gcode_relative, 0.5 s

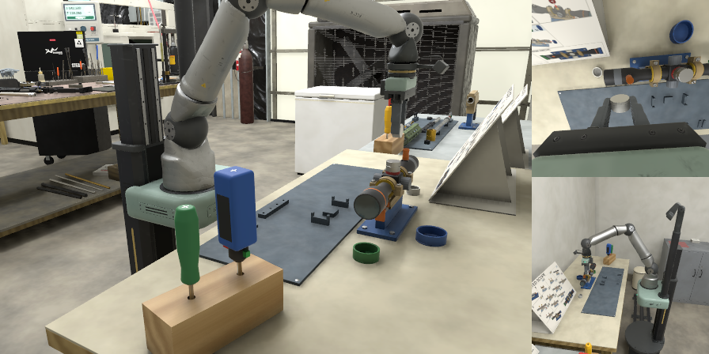R 548 184 184, 0 1 -100, -1 -100 -1, 33. Base. Camera 785 -859 378, -48 82 -30, 87 50 -2

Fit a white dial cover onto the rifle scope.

G91 G1 X64.5 Y-107.8 Z-9.7 A0.0 B0.0 C0.0 S22.8
